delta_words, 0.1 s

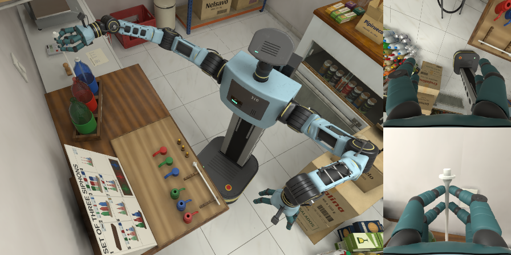R -479 705 831, -78 0 -63, -63 0 78, 3, tips 19 -9 131, 19 10 131, -19 9 131, -19 -10 131. L 348 875 234, 0 100 0, -77 0 64, 112, tips 19 66 131, 19 -66 131, -19 -66 131, -19 66 131. Base. Camera 1165, 5 84 54, 100 -7 0

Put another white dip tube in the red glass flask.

R right 1 down 12 near 1 tipaway 1 close 3t500508497i499486493m499487494r499514493 L right 0 tipaway 0 B500500500
